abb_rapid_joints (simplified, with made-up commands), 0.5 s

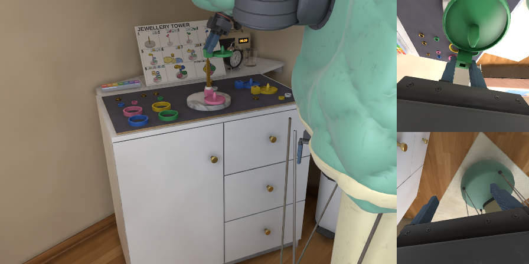R joints 35 42 -80 119 -130 82 -71, 441 -82 656, -14 10 -98, -56 -83 0, 110. L joints 103 39 -115 104 88 -101 -14, 746 259 1030, -11 49 -87, -97 -23 -1, 28. Torso joints 726. Camera -634 472 1329, 90 -11 -42, -13 -99 -3
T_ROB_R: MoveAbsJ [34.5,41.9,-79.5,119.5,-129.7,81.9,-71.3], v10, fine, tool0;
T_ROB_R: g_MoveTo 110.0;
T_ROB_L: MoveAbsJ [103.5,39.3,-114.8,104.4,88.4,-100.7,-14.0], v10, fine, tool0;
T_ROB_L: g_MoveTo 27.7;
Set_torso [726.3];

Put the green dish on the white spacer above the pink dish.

T_ROB_L: MoveAbsJ [100.1,38.7,-115.8,103.4,85.7,-98.2,-13.1], v100, fine, tool0;
T_ROB_L: g_MoveTo 19.7;
